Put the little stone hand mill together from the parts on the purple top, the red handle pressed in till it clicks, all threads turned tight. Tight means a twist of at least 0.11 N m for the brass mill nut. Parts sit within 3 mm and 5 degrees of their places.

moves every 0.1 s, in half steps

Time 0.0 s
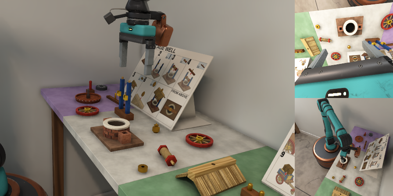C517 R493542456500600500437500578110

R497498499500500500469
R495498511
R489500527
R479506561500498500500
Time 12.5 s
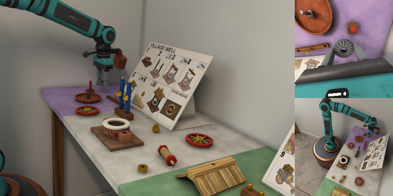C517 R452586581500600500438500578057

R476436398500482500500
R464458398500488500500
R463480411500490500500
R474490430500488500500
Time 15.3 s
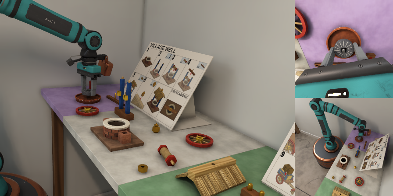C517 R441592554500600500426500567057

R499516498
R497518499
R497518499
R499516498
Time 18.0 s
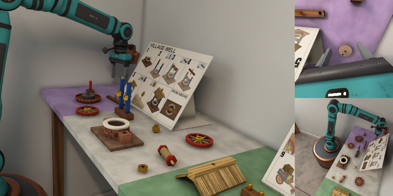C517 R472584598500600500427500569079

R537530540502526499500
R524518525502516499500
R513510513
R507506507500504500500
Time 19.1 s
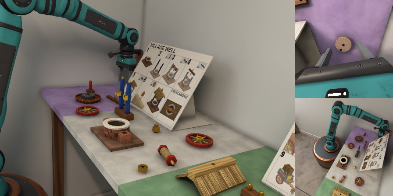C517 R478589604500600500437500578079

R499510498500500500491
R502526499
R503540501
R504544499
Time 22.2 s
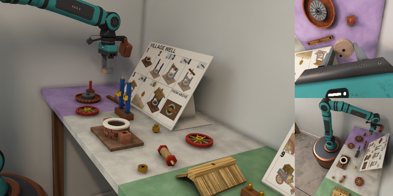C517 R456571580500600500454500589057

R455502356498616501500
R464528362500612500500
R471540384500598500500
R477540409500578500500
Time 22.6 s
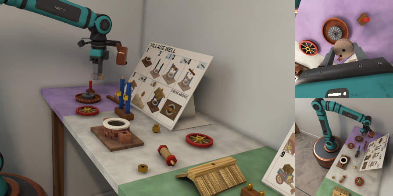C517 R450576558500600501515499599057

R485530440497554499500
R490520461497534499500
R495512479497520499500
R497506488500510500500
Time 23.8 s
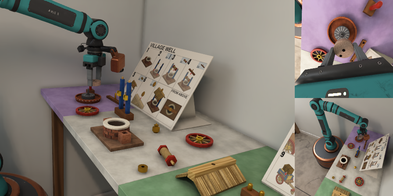C517 R448580551500600500536500593057

R476510507
R464520510
R462522512
R472522509
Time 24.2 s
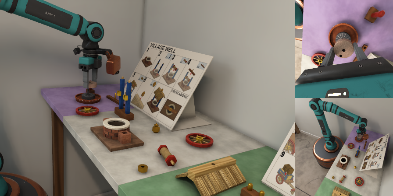C517 R443583553500600500536500593057

R483520504
R494518502
R497516499
R499520498
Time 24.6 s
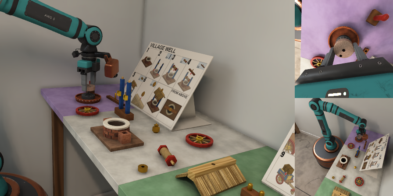C517 R441587554500600500536500593057

R499524498
R499526498
R499522498
R499514498
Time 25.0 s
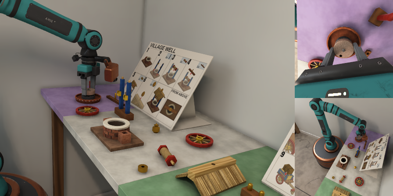C517 R441591554500600500536500593057

R499508498
hold
hold
hold
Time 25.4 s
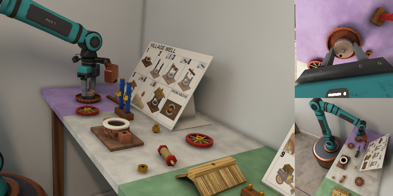C517 R441592554500600500536500593057

R499498498500502500514
hold
hold
hold
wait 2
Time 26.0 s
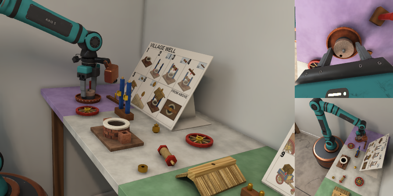C517 R441592554500600500537500593071

R498482501
R502462499
R510438490500504500500
R523424480500510500500
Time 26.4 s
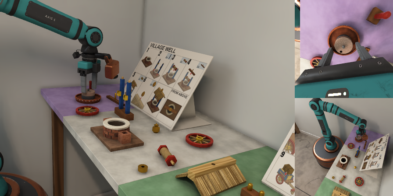C517 R443586553500600500538500593071

R533428456
R539440432500504500475
R544458397500496500500
R545468370500488500500
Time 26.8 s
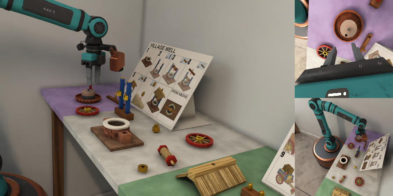C517 R449576541499600500539500592046

R545476350499482498500
R544480341499478498500
R543484340499478498500
R543486340499476498500
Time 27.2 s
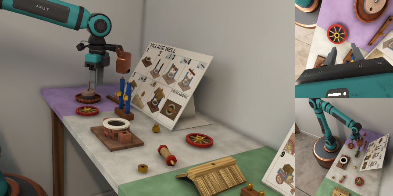C517 R457573515500600501528499596046

R543488340497478499500
R543488340497478499500
R545490339497482499500
R548490339497486499500
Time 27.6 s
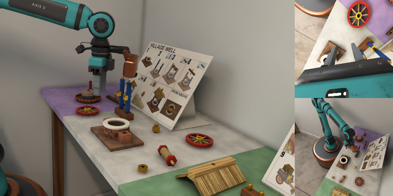C517 R464571488500600501516499599046

R550492340
R555492343497500499500
R562494346497514499500
R569496349497524499500
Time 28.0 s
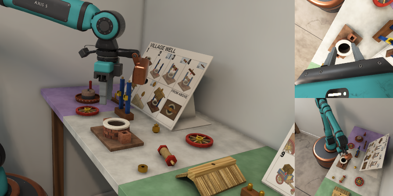C517 R473570462500600501519499598046

R578510355497520499500
R583526359
R584544365497490499500
R583556370499474498500
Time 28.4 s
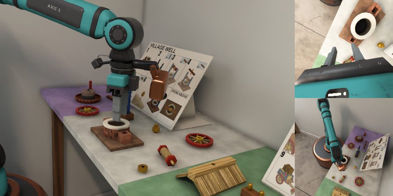C517 R485574441500600501524499597046

R581566377499460498500
R577568386499454498500
R565562404497454499500
R550552425497460499500
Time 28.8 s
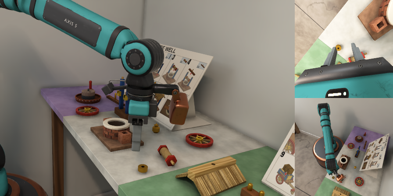C517 R500586419499600501497499600046

R533536449499470498500
R519522468499480498500
R510510483
R504504492500494500500
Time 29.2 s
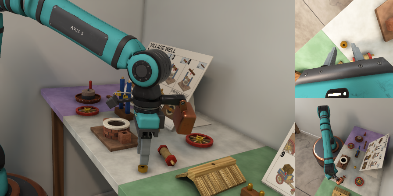C517 R503590414500600500485500599046

R502502496
hold
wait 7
R497496502
hold
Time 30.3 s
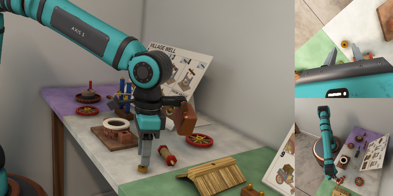C517 R504591413500600500485499599046

hold
hold
hold
R498510501500500500491
R498522501
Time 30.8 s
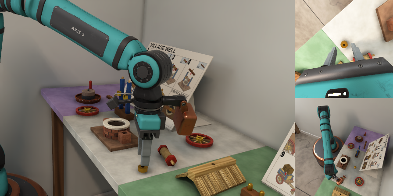C517 R504591413500600500485499599046

R499534503
R499536503
R498530504
R498520501499500498500
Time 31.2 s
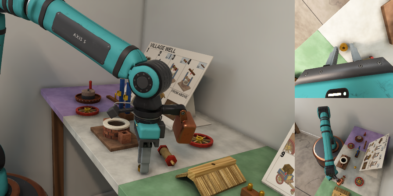C517 R504597414499600501485499599037

R498510501
R498506501
hold
hold
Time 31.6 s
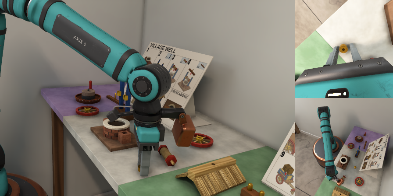C517 R504599414500600500485500599037

hold
R497496499500500500463
hold
hold
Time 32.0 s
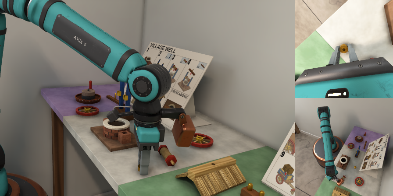C517 R504599414500600500485500599025

hold
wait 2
R495480503500498500500
R491462511500492500500
R476440536500476500500
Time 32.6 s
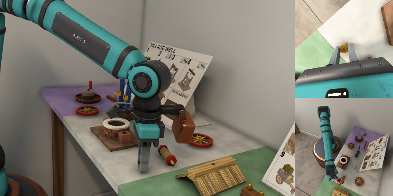C517 R503596415500600500482500598025

R460426561500458500500
R444414589500440500500
R433408604500430500500
R426412616502420499500
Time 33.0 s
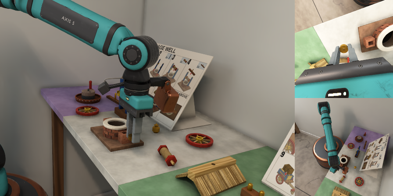C517 R495582430500600499450501586025

R425420624503412501500
R426438633501404502500
R429456641501396502500
R430480645501388502500
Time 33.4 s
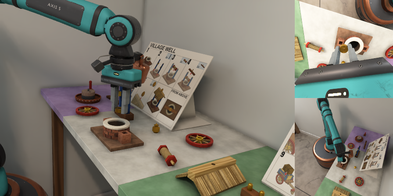C517 R483572452500600499411501545025

R430498649503382501500
R430510649503380501500
R431514651503382501500
R430514649501384502500
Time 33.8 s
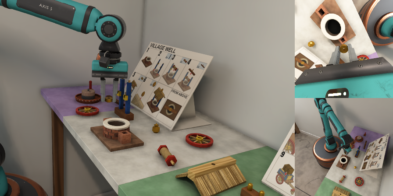C517 R472573478500600499403500477025

R427514649501384502500
R426512647501386502500
R426512647503388501500
R426512647503390501500
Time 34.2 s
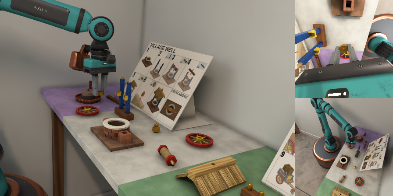C517 R461575500500600499431499427025

R427514649501392502500
R429514651501394502500
R430516649501396502500
R433516647502400503500
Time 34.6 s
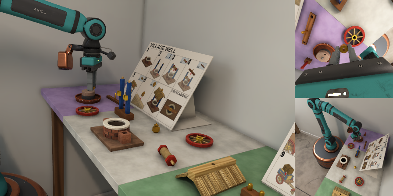C517 R449578528501600499494499400025

R436516641502406503500
R445512622501420502500
R456510595503436501500
R469506565503456501500
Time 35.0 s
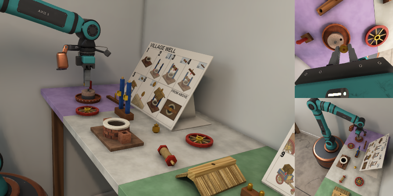C517 R441580546500600499536499407025

R481504542503472501500
R490500524501484502500
R495500513
R496498505500496500500
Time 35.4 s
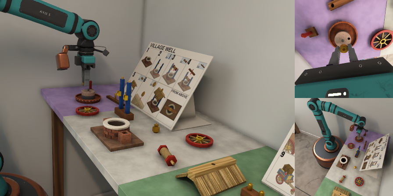C517 R438581552500600500548500412025

hold
hold
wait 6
R501498497
hold
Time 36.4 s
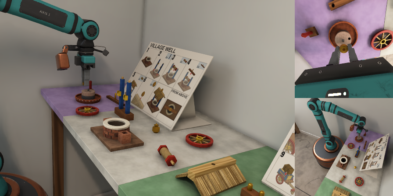C517 R438581552500600500548500412025

hold
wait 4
R507504503
R513512508
R517518510
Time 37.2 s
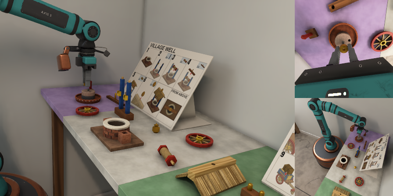C517 R440583553500600500548500412025

R516520509
R508518504
R503514501
R499510498
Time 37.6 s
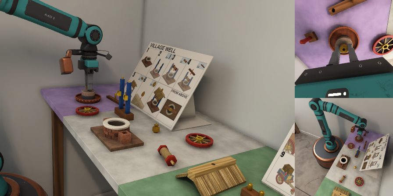C517 R441586554500600500548500412025

R499506498
hold
hold
R499500498500534500500
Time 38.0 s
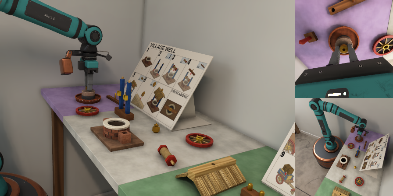C517 R441586554500600500548500412025

R499500498500572500500
R499500498500608500500
R499500498500626500500
R499500498500636500500
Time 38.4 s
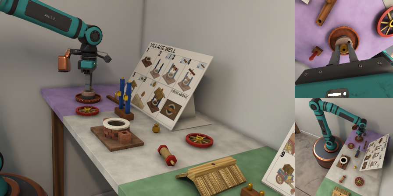C517 R441586554500600500489500401025

R499500498500640500500
R499500498500642500500
R499500498500642500500
R499500498500642500500
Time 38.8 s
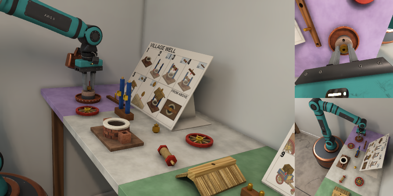C517 R441586554500600500419500442025

R499500498500640500500
R499500498500640500500
R499500498500640500500
R499500498500640500500
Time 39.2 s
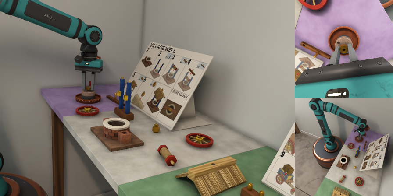C517 R441586554500600500402500520025

R497500499500640500500
R497500499500640500500
R497500499500642500500
R497500499500642500500
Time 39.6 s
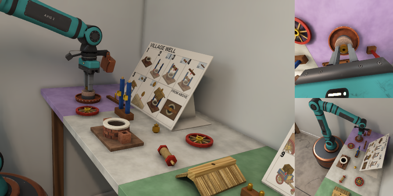C517 R441587554500600500449500586025

R497500499500640500500
R497500499500640500500
R497500499500640500500
R497500499500640500500
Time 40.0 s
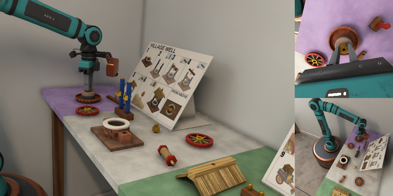C517 R441587554500600500519500598025

R497500499500640500500
R499500498500640500500
R499500498500642500500
R500500500500642500500
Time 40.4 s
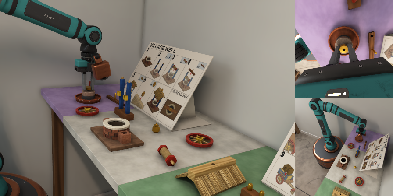C517 R441587554500600500590500543025

R500498500500640500500
R500498500500640500500
R500498500500636500500
R500498500500612500500
